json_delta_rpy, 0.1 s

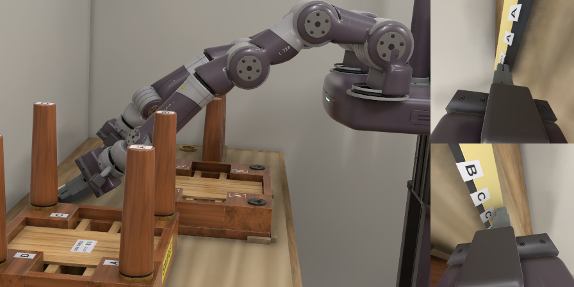R 715 -49 902, 58 -13 -80, 78 -18 60, 0. L 726 214 908, 79 -19 -58, -57 13 -81, 1. Base. Camera 337 1724 1391, 4 -97 -22, -100 -6 6

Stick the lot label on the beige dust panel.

{"right": {"position": {"x": 0.0, "y": -0.1, "z": 3.8}}, "left": {"position": {"x": 0.3, "y": -1.6, "z": 6.9}, "rotation": {"roll": -0.1, "pitch": -0.2, "yaw": 0.0}, "grip": 0.00}}
